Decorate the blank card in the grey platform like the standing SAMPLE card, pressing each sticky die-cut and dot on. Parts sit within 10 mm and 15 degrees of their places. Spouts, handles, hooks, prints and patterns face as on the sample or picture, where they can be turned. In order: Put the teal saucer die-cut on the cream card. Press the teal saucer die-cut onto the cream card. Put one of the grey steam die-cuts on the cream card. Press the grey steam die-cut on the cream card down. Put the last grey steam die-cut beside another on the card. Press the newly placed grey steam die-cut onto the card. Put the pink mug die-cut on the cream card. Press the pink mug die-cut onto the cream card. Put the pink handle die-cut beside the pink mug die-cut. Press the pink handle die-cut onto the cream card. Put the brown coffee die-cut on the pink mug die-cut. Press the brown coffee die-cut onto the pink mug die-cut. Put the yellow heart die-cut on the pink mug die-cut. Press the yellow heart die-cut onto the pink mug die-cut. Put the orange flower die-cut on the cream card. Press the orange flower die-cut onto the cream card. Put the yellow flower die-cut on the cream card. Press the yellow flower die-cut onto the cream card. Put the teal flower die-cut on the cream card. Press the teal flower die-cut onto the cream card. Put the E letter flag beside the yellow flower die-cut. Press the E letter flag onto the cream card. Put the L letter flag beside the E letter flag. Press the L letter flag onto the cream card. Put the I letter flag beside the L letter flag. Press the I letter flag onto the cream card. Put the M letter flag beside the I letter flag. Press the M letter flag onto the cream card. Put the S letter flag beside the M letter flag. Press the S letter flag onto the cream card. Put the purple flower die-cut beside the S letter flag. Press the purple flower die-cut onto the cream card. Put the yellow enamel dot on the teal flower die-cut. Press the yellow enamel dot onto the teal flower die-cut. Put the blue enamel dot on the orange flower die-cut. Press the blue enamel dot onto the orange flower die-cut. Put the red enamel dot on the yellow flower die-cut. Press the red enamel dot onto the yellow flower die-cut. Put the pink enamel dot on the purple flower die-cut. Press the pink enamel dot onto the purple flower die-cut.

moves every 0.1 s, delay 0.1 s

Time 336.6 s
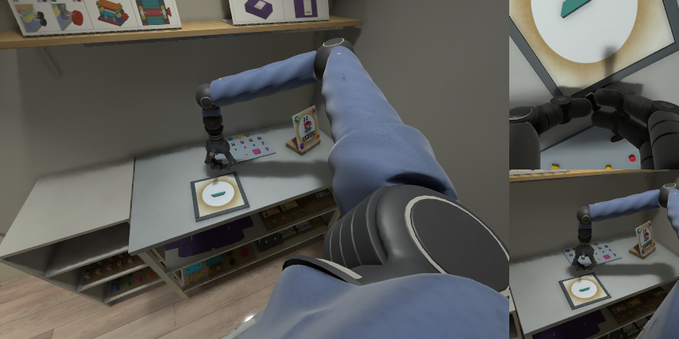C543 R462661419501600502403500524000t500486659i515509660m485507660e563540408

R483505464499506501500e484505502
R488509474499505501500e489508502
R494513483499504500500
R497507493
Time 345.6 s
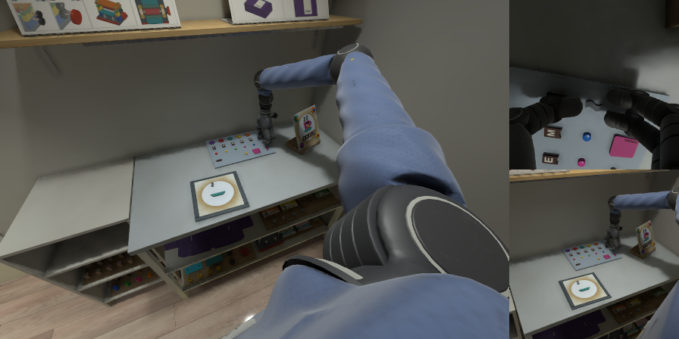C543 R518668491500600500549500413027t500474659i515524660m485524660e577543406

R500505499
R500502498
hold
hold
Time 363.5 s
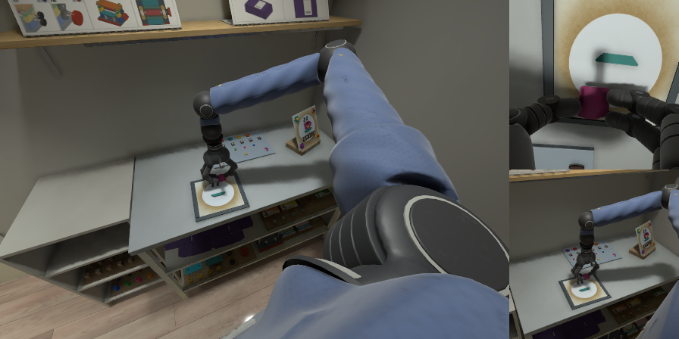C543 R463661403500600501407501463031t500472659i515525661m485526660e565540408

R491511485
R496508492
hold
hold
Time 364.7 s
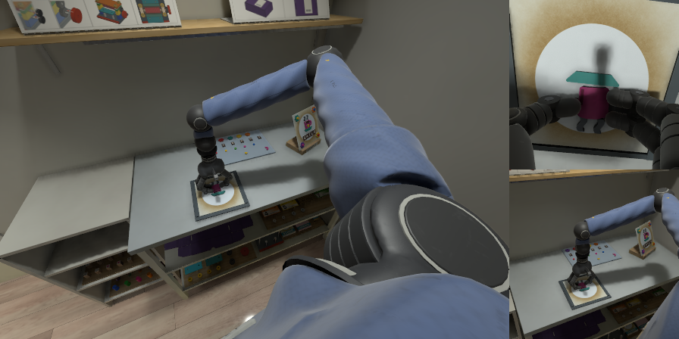C543 R458670396500600500407500463031t500472659i515524660m485526660e558544409

Rt500499500i500501500m500501500
Rt500498500i500503500m500502500
Rt500496500i500505500m500504500
Rt500496500i500505500m500505500
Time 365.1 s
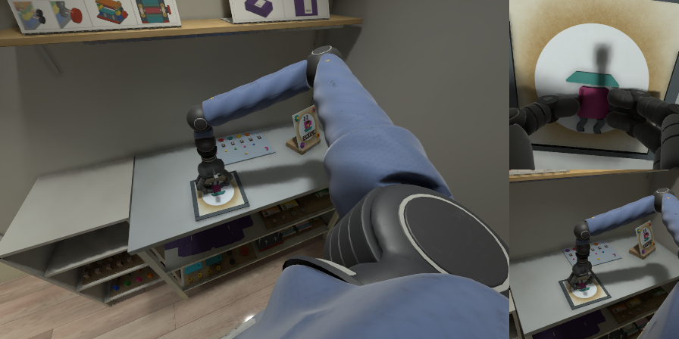C543 R458670396500600500407500463034t500470659i515526660m485527659e558545410

Rt500495500i500506500m500507500
Rt500497500m500504500
Rt500499500
hold
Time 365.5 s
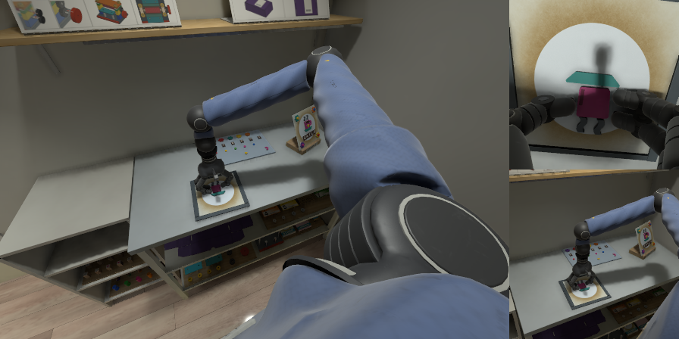C543 R458670396500600500407500463045t500465659i515532660m485533660e558545409

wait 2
R500493499
R498488498
R486490492499500503500
R476496487498500505500e492502501
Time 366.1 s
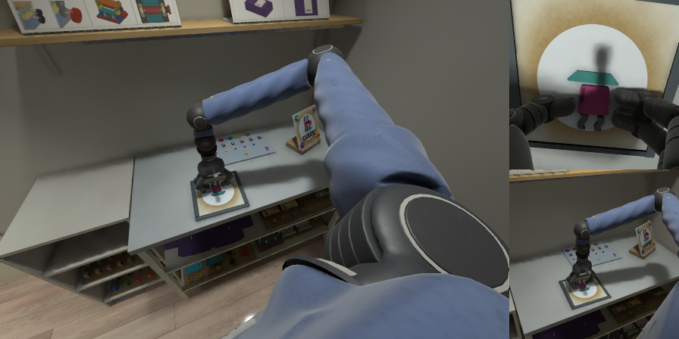C543 R458668396500600500407500463045t500466659i515533660m485533660e558544409

R482502490
R493504496
R500506498
R501505499
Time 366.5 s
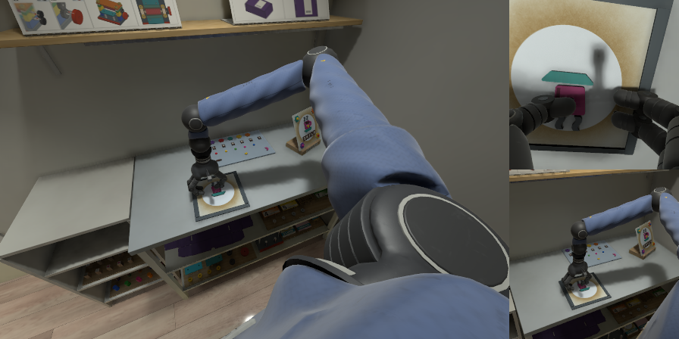C543 R451669393496600498407495463045t500466659i515533660m485533660e555545410

hold
Rm500499500
hold
Rt500499502
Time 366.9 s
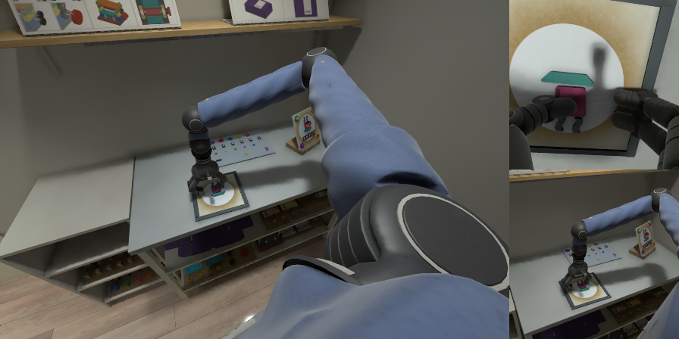C543 R451670393496600498407496463044t500467657i515533660m485533660e554546410

R500501499
R501493500
R504484503t500504502i500496500m500496501
R511478510t500506500i500489500m500489500
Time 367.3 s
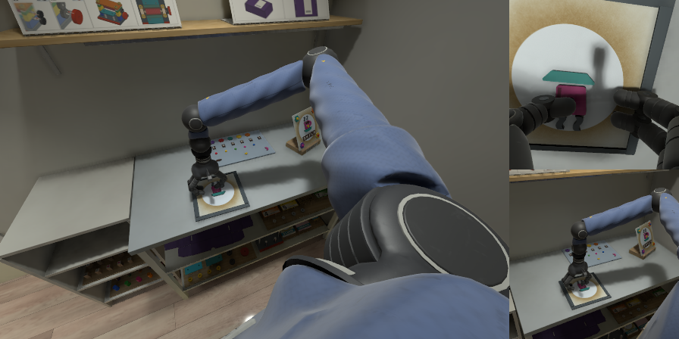C543 R452668393496600498407496463044t500466659i515533660m485532660e555545410

R518477518t500506499m500490500
R525483527i500495500m500495500e528492495
R530490534500500499500t500503500i500497500m500498500e529494495
R532495537m500499500e530501495
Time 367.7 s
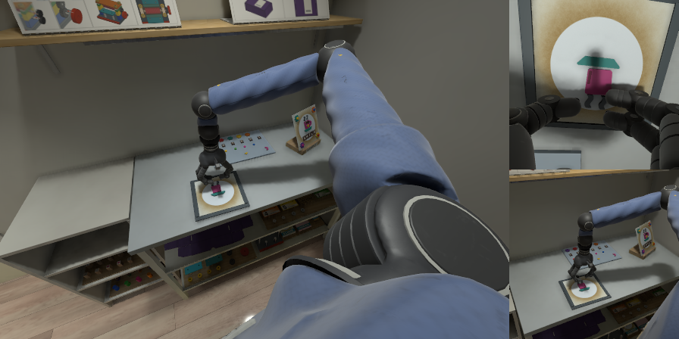C543 R460660404495600498407495463028t500472658i515523660m485523660e565541408

R533497537t500503500e531502494
R534499538501500499500t500500499m500499500e528503494
R533498537t500501499i500499499m500498499e525502494
R534498537m500499500e523501494
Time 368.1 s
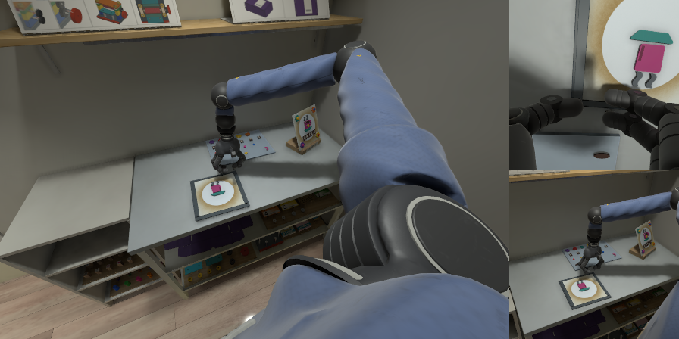C543 R475660420496600498407496463025t500474658i515522660m485522660e578541406

R534499537501500499500t500501500
R533498538t500501500
R533499537501500499500t500502501i500501501
R534498538e511500496
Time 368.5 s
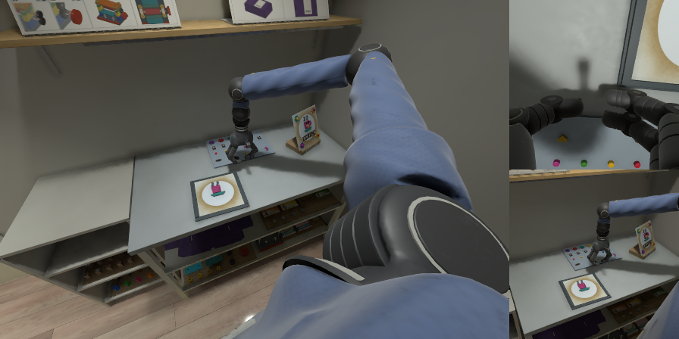C543 R492660440497600498407497463023t500476658i515521660m485521660e590543402

R533498537501500499500m500501500
R533498538
R534499537501500499500
R533499537
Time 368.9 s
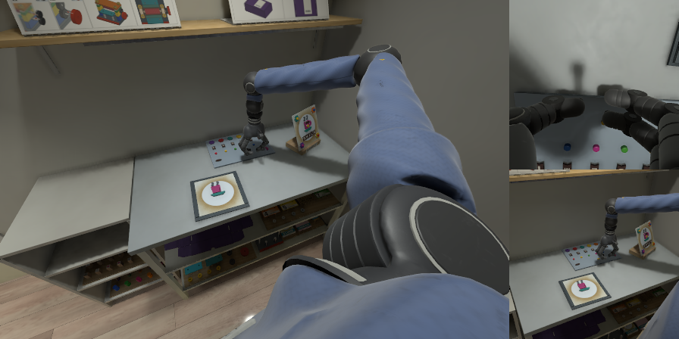C543 R505660455498600498407498463022t500477659i515522660m485522660e594542401

R532500536502500498500e500501500
R528502531e497499501
R523505526
R517510518
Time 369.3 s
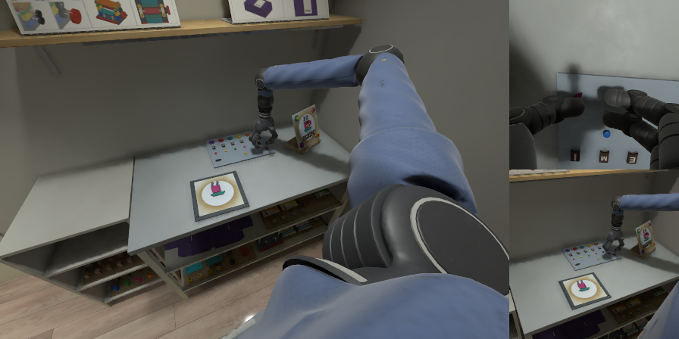C543 R518661470499600499407499462023t500477659i515522660m485522660e595542400

R511512510
R504507504
hold
hold
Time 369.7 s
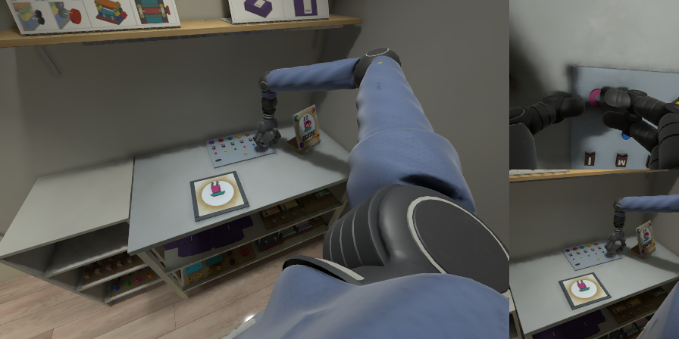C543 R522666475500600500407500462023t500477659i515522660m485522660e595544401

R500498498
hold
hold
R499503498
R499507499
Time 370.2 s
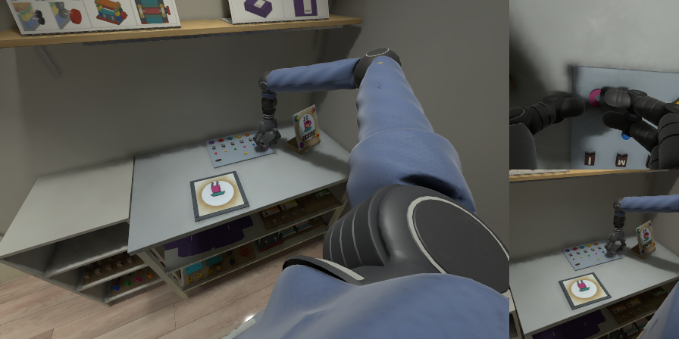C543 R522666475500600500407500462023t500477659i515522660m485522660e595544401

R499508499
R499507499
R499504499
R500502498
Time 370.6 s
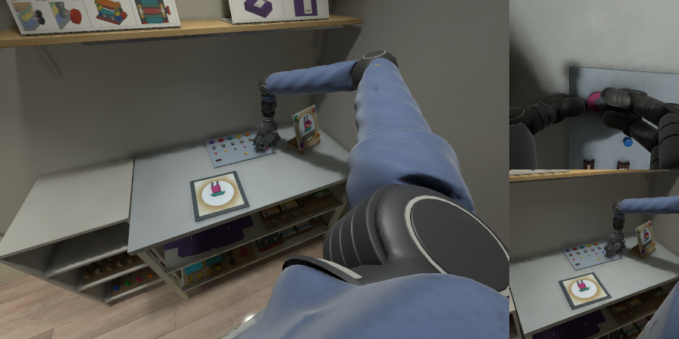C543 R521670475500600500407500462023t500477659i515522660m485522660e594546401

hold
hold
R500498499t500504500i500496500m500496500
Rt500505500i500495500m500495500
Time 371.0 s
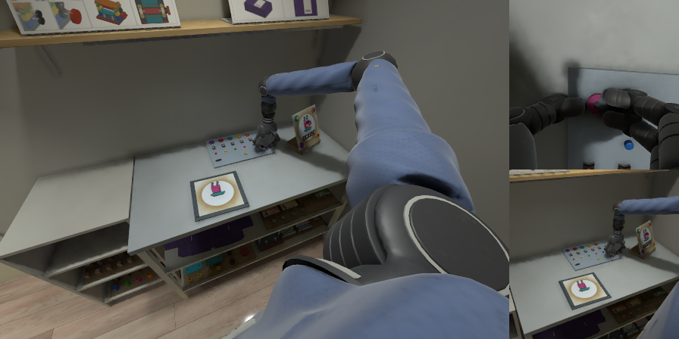C543 R521671475500600500407500462023t500477659i515522660m485522660e594547401

Rt500505500i500495500m500495500
Rt500504500i500495500m500495500
Rt500503500i500495500m500495500
Rt500498499i500498499m500495500
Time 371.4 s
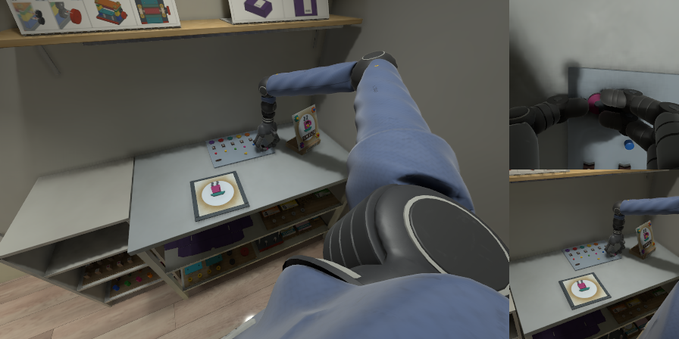C543 R522671475500600500407500462012t500482659i515516660m485516660e594547401

Rt500500499m500500499
Rt500502498i500498499m500499499
Ri500498499m500499499
Rt500503499m500498499
Ri500497499
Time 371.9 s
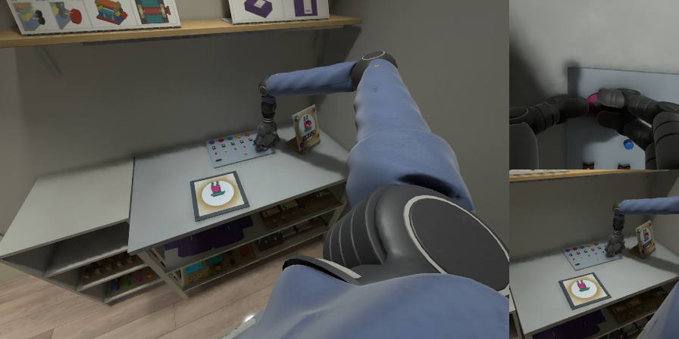C543 R521671475500600500407500462010t500482658i515515660m485514660e594547401

hold
hold
R500498498
R500497498
R500496499
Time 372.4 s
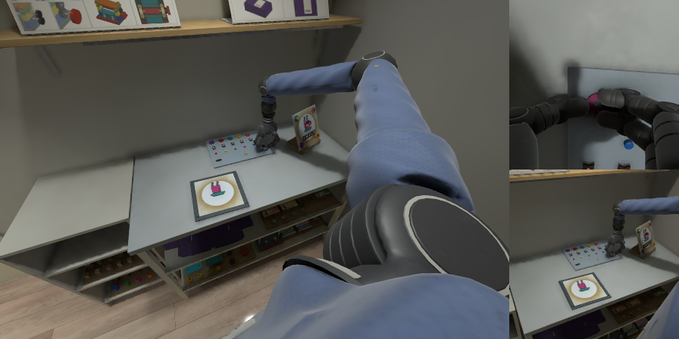C543 R522671475500600500407500462010t500482659i515514660m485514660e594546401

R500496499t500504498m500497499
R500496499i500496498
R500495498t500505497i500495498
R499495498m500496499
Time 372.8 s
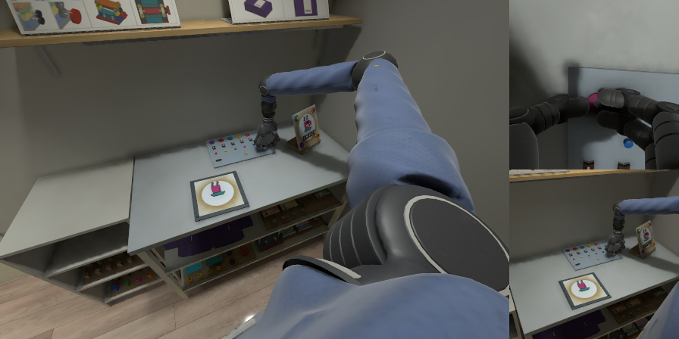C543 R522670475500600500407500462010t500482659i515514660m485514660e594546401

R499496499t500504498i500496498m500497499
R500497499
hold
hold
hold
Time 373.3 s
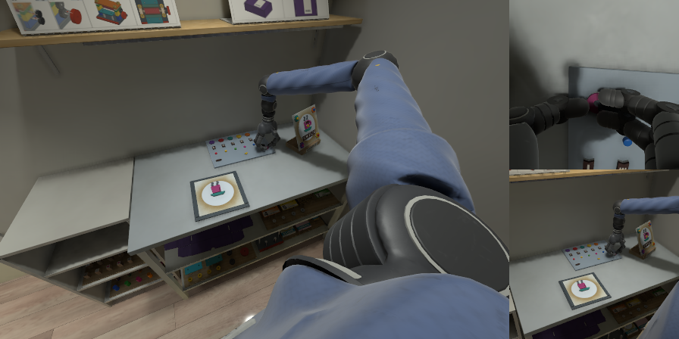C543 R522669475500600500407500462010t500482659i515514660m485514660e594546401

hold
R498488496i500497498m500498499
R494480491t500503498
R487477482t500503499i500498499m500499500
R481481472e499494500
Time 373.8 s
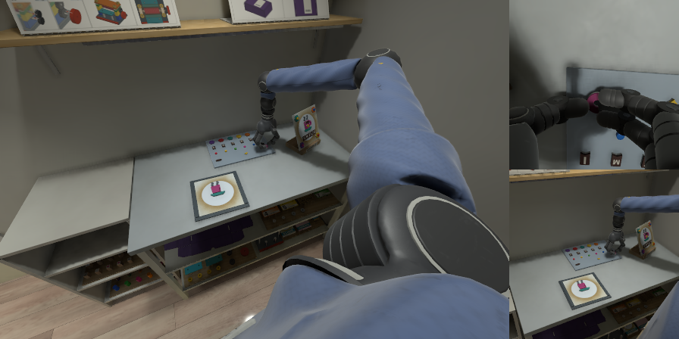C543 R520664472500600500407500463010t500482659i515514660m485514660e595545400

R474488463m500499499e499494500
R470494457499501500500e494497502
R468498454t500502498
R467498454500501500500
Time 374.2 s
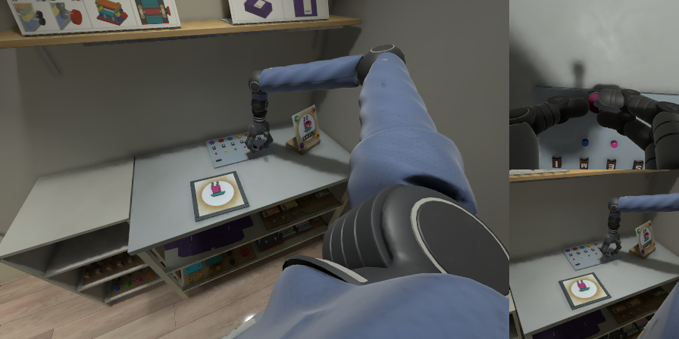C543 R508660456500600500407500463010t500482659i515514660m485515660e596542400

R468498454t500502499
R468498454m500499500e486500505
R467499453499501500500e482497506
R467498454
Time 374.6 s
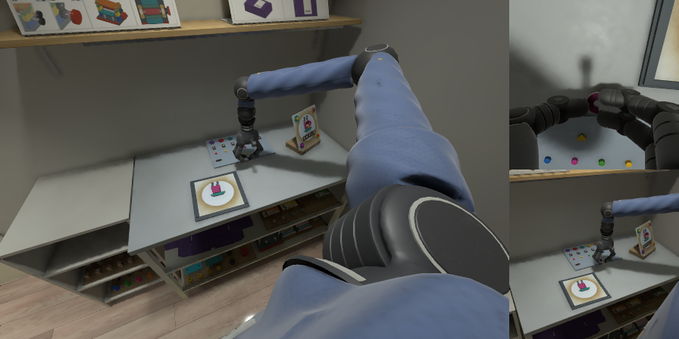C543 R494660437500600501407501464010t500482659i515514660m485515660e592542402

R468498454
R468499455
R467499455499501500500e474500508
R468500456e472497507
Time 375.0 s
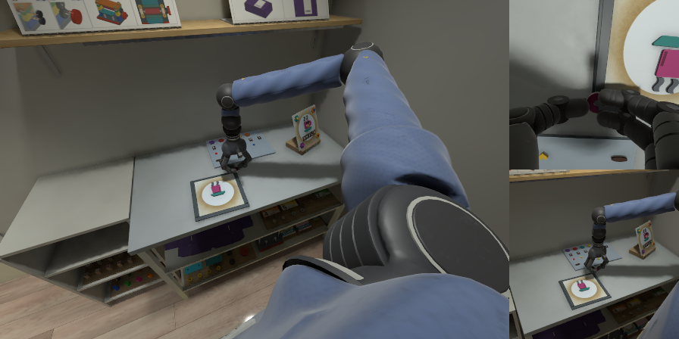C543 R480660417500600501406501465010t500482659i515514660m485515660e583542405

R471502459e472500506
R477505465e476504505
R483508476
R489513484
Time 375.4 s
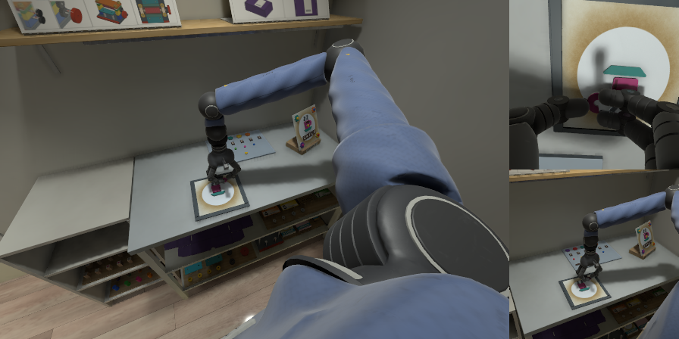C543 R468662401501600500406501466010t500482659i515514660m485515660e571540407

R495508492
R499502497
hold
hold
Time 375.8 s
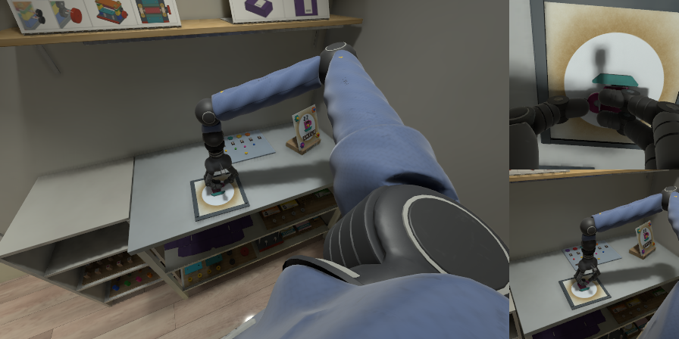C543 R466665398500600500406500466010t500482659i515514660m485515660e567542408

R500501499500501500500
R500505499
R500506499
R500505500
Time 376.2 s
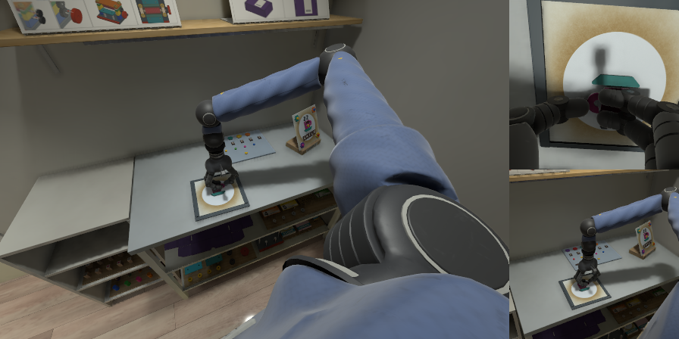C543 R466667398500600499406500467010t500482659i515514660m485515660e567543408

R500503499
R500502498t500501499i500499500
Rm500499500
Rt500499500i500501500m500501500
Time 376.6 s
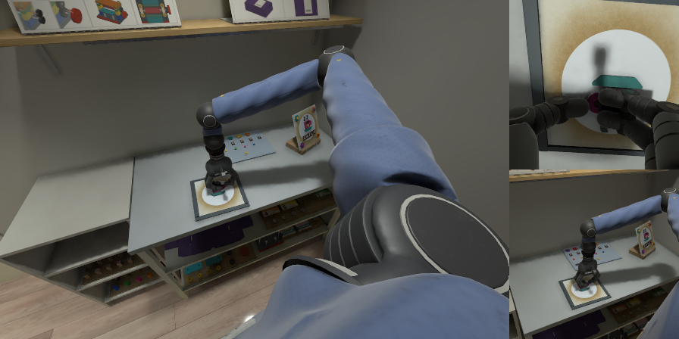C543 R466669398500600500406500467010t500482659i515514660m485515660e566544408

Rt500497500i500502500m500503500
Ri500503500
Rt500499500i500503500m500503500
hold
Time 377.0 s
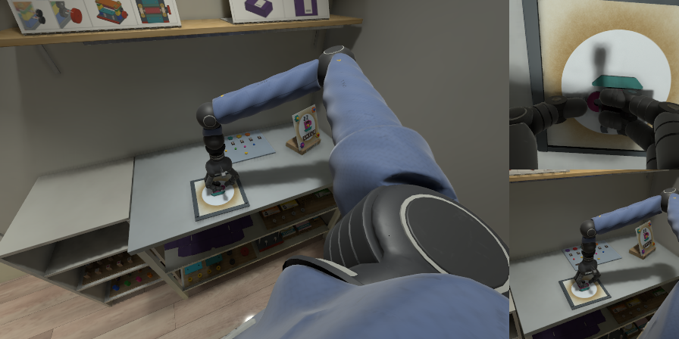C543 R466669398500600500406500467015t500480659i515517660m485517661e566544408

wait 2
R500495499
R499493499500500501500
R494494496500500503500
R489497494499500505500
